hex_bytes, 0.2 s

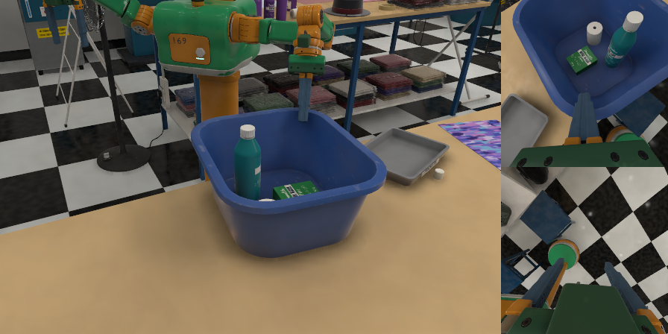R -491 315 1181, 0 100 0, -95 0 31, 80. L 124 410 901, -6 86 -50, -99 2 15, 0. Camera 553, 0 52 86, 100 -1 0

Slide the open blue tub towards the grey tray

8008008008008008000006F27B47737D67E9840FF4
